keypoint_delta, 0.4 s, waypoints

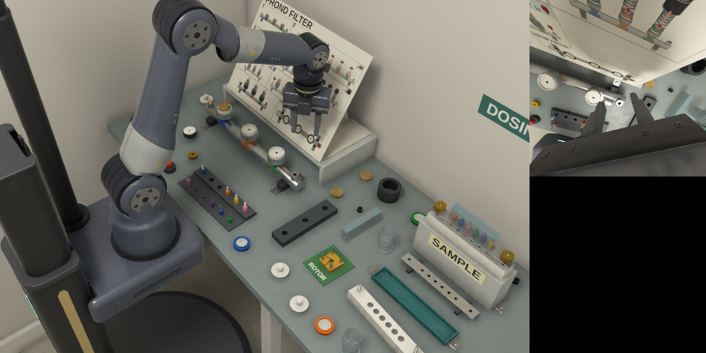R 97 923 1099, 0 100 0, 97 0 -24, 46. Base. Camera 1892, 0 70 71, 100 1 0

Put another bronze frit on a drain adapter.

R630514481500499478503499524 B500500500
